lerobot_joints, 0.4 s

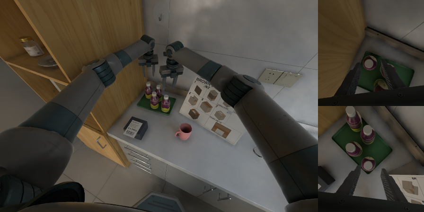R joints 83 -1 -75 57 71 -89 28, 757 85 231, 16 8 -98, 46 -89 0, 56. L joints 84 18 -74 44 63 -83 45, 885 255 231, 28 10 -95, 35 -94 0, 56. Torso joints 773. Base. Head 12 46. Camera 138 20 699, 68 14 -72, 21 -98 0
{"right_j1.pos": 83.3, "right_j2.pos": -1.1, "right_j3.pos": -75.2, "right_j4.pos": 57.1, "right_j5.pos": 71.0, "right_j6.pos": -89.2, "right_j7.pos": 28.4, "right_grip.pos": 44, "left_j1.pos": 84.3, "left_j2.pos": 17.6, "left_j3.pos": -73.8, "left_j4.pos": 44.0, "left_j5.pos": 63.1, "left_j6.pos": -83.4, "left_j7.pos": 45.5, "left_grip.pos": 44, "t1.pos": 772.9, "forward.pos": 0.0, "left.pos": 0.0, "turn_left.pos": 0.0, "pan.pos": 11.9, "tilt.pos": 46.0}

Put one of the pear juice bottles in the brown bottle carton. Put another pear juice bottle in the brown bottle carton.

{"right_j1.pos": 82.4, "right_j2.pos": -3.0, "right_j3.pos": -75.7, "right_j4.pos": 54.5, "right_j5.pos": 69.7, "right_j6.pos": -87.4, "right_j7.pos": 27.9, "right_grip.pos": 44, "left_j1.pos": 83.1, "left_j2.pos": 18.0, "left_j3.pos": -73.6, "left_j4.pos": 42.7, "left_j5.pos": 62.5, "left_j6.pos": -81.6, "left_j7.pos": 44.0, "left_grip.pos": 44, "t1.pos": 772.9, "forward.pos": 0.0, "left.pos": 0.0, "turn_left.pos": 0.0, "pan.pos": 11.8, "tilt.pos": 46.0}
